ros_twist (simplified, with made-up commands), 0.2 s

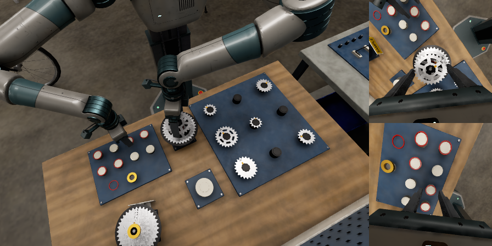R 426 -363 51, 0 0 -100, -97 -26 0, 53. L 477 -132 147, 9 -4 -100, -90 42 -10, 107. Base. Camera 797 -178 799, -42 9 -90, 33 94 -6

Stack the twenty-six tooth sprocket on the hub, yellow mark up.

right_twist: {linear: {x: -0.001, y: -0.001, z: -0.036}, angular: {x: 0.00, y: 0.00, z: 0.00}}
right_gripper: {position: 0.053}
left_twist: {linear: {x: -0.008, y: -0.003, z: -0.019}, angular: {x: -0.03, y: -0.05, z: 0.00}}
left_gripper: {position: 0.096}
cmd_vel: {linear: {x: 0.000, y: 0.000}, angular: {z: 0.00}}
